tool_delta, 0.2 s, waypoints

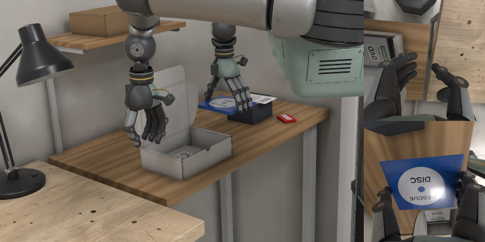R 110 506 1669, 0 100 1, 70 1 -71, 126, tips 0 -80 143, 23 77 145, 0 76 145, -23 77 145. L -122 476 1299, -4 100 2, -66 -1 -75, 30, tips 0 24 145, 23 -23 146, 0 -24 147, -23 -23 147. Base. Camera 616, -2 32 95, 100 6 0

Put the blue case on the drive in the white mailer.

R496530494499499527498t500516506i500492503m500486504r500493503 L500500500500500498501t500500500i500500500m500500500r500499500 B500500500
